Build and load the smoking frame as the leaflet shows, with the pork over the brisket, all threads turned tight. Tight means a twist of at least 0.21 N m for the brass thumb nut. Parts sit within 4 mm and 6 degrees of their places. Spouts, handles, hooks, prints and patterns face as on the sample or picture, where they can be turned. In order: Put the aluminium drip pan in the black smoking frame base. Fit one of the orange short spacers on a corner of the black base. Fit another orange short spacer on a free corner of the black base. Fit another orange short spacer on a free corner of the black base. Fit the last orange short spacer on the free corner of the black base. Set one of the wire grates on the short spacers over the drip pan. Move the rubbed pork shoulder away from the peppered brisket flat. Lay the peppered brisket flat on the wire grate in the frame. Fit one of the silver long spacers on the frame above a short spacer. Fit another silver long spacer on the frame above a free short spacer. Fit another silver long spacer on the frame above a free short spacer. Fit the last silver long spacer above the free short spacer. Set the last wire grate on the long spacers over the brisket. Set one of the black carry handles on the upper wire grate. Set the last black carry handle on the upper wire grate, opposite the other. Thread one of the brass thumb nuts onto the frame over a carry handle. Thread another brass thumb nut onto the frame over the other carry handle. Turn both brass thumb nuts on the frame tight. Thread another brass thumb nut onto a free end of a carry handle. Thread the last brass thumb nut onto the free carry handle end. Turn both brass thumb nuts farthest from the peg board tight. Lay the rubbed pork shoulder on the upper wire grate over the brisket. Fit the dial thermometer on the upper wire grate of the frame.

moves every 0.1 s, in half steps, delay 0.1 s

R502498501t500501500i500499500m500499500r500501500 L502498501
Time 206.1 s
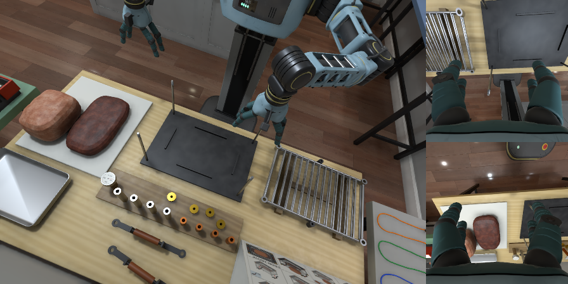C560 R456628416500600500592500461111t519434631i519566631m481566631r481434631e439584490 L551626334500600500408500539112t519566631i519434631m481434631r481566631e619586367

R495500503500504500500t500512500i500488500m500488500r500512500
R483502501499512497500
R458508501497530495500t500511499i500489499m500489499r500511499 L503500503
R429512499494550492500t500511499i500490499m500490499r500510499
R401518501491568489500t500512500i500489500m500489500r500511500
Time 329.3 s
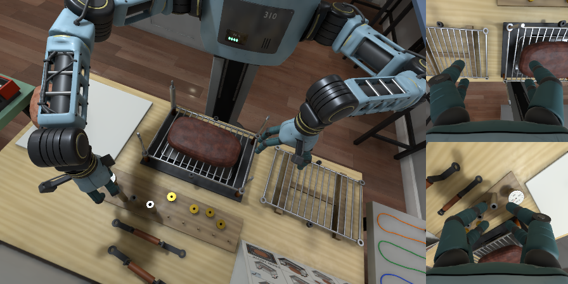C560 R448645292501600501449499586029t519477631i519522631m481523631r481477631e445575367 L564624314499600500406499533105t518561631i519439631m481439631r481561631e635578344

hold
hold
hold
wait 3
R501510503
R504526501
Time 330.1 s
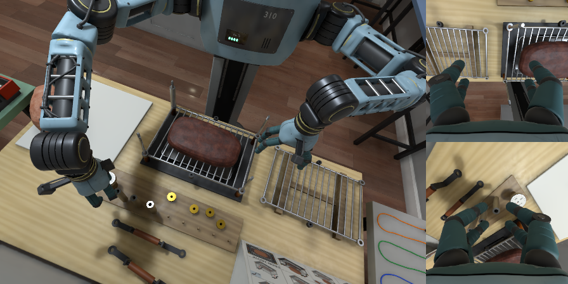C560 R447645291500600500450499586029t519477631i519522631m481523631r481477631e446575366 L564624314499600500406499533105t518561631i519439631m481439631r481561631e635578344

R504554501498500499500
R504574501
R502578501
R501568503
R501546503
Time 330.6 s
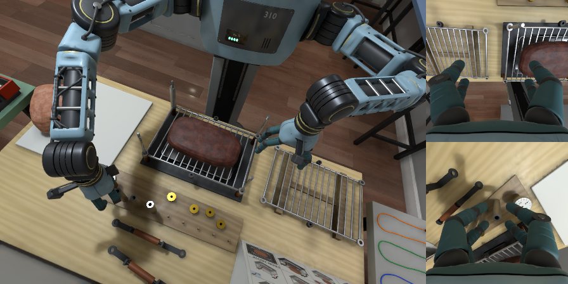C560 R448656291500600500450500586029t519477631i519522631m481523631r481477631e447581365 L564624314499600500406499533105t518561631i519439631m481439631r481561631e635578344

R501526503t500506500i500495500m500494500r500506500
R503512503t500512500i500489500m500488500r500512500
R503506503t500505500i500496500m500496500r500504500
Rt500504499i500493498m500493498r500507498
Rt500503498i500493497m500492496r500508496
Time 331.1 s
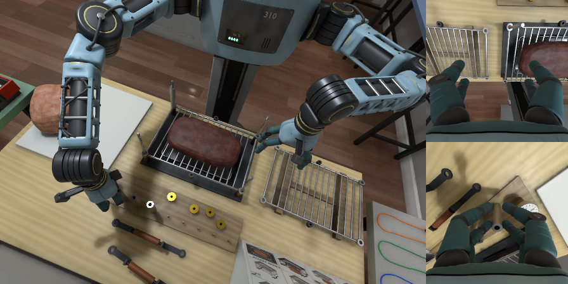C560 R448661291500600500450500586014t519485631i519516631m481517632r481483631e447583365 L564624314499600500406499533105t518561631i519439631m481439631r481561631e635578344

Rt500505498i500492498m500490497r500510497
hold
hold
Rm500491497
R501498503
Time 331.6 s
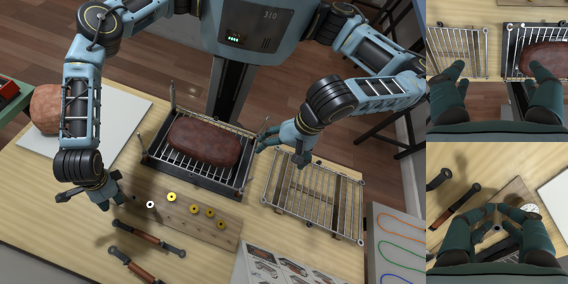C560 R448661291500600500450500586001t519490629i519507629m481515631r481484631e447583364 L564624314499600500406499533105t518561631i519439631m481439631r481561631e635578344

R501484503
R502468507500498500500
R506436519500492500500
R515408539500484500500e465436535
R523390558500476500500e453424552
R528382573500470500500e450424561
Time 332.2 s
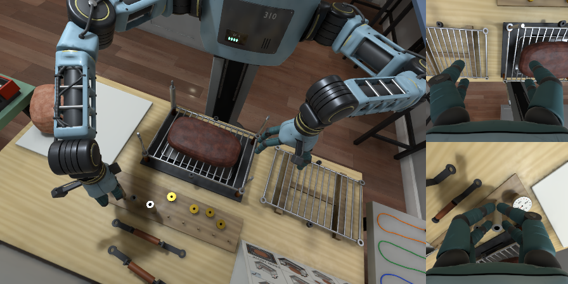C560 R450650294500600499444501583001t519490629i519507629m481515631r481484631e442575369 L564624314499600500406499533105t518561631i519439631m481439631r481561631e635578344

R532378582502468501500
R535378585502466501500
R535378585502464501500
R535378585503464499500
R537378586503464499500
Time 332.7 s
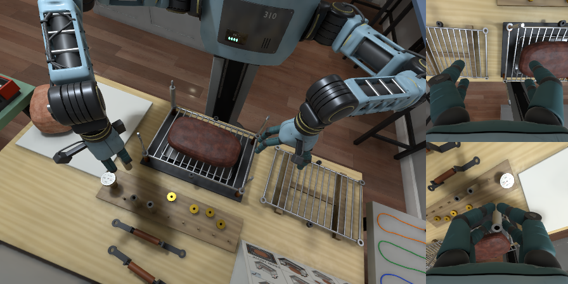C560 R456628309500600499427501569001t519490629i519507629m481515631r481484631e433564383 L564624314499600500406499533105t518561631i519439631m481439631r481561631e635578344

R535378583503464499500
R533388578503468499500e487470546
R528404568502472501500e492472537
R521438551502478501500
R516472535
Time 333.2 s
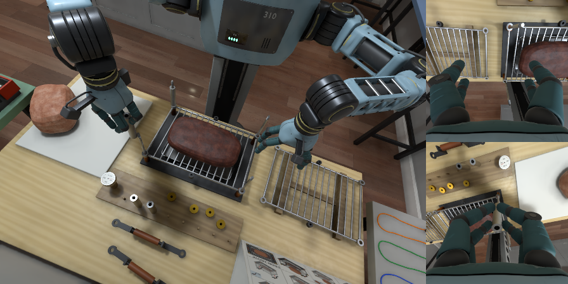C560 R461608323500600499415500553001t519490629i519507629m481515631r481484631e429559393 L564624314499600500406499533105t518561631i519439631m481439631r481561631e635578344

R508494520503492499500
hold
R503500505
hold
hold
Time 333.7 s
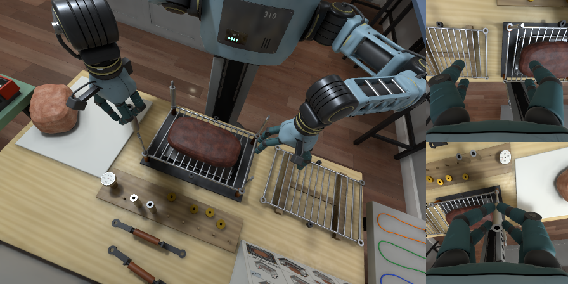C560 R462608325500600500413500550001t519490629i519507629m481515631r481484631e428559394 L564624314499600500406499533105t518561631i519439631m481439631r481561631e635578344

R503512503
R504524501
R502536501
R502538501501500498500
R501532503
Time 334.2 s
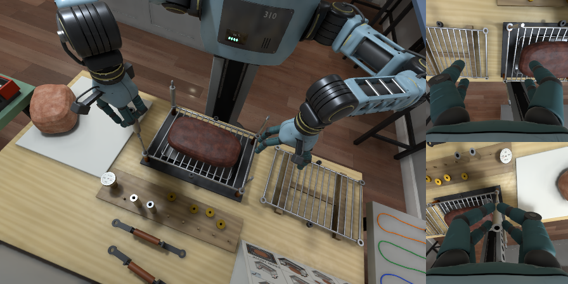C560 R462612325500600500413500550001t519490629i519507629m481515631r481484631e428561394 L564624314499600500406499533105t518561631i519439631m481439631r481561631e635578344

R503526503
R503516503
hold
hold
hold
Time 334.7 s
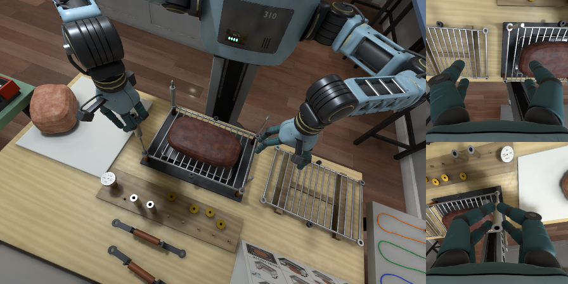C560 R463616325501600500413501550001t519490629i519507629m481515631r481484631e427562394 L564624314499600500406499533105t518561631i519439631m481439631r481561631e635578344

hold
R501510503
R501526503
R501556503
R501584503
R501604503e497526489
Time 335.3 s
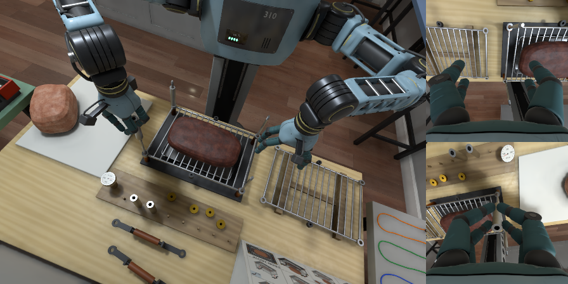C560 R463623325501600500413501550001t519490629i519507629m481515631r481484631e427565393 L564624314499600500406499533105t518561631i519439631m481439631r481561631e635578344

R501614504e498528487
R501608503e501524484
R501594504
R501570503
R501548504
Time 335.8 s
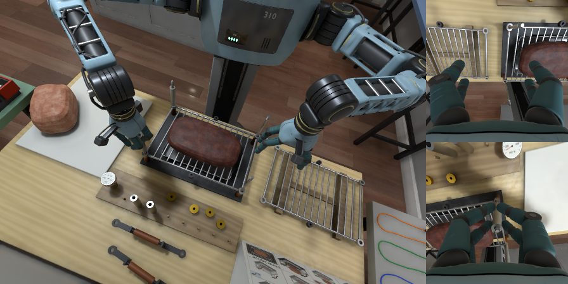C560 R462643325501600501413501550001t519490629i519507629m481515631r481484631e427569391 L564624314499600500406499533105t518561631i519439631m481439631r481561631e635578344

Rt500497501i500504501m500495498r500505498
R501508503t500491502i500510502m500502499r500498499
Rt500488502i500514502m500507500r500494500
Ri500512502m500507500r500493500
hold
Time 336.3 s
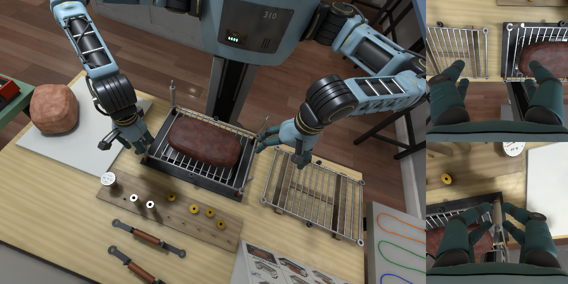C560 R462646325501600500413501550023t519479631i519519631m481521631r481480631e427570390 L564624314499600500406499533105t518561631i519439631m481439631r481561631e635578344

Rm500502500r500498500
hold
hold
R497486495 L516500501
R496474488500496500500 L537500497
R496476475503480499500 L570498492
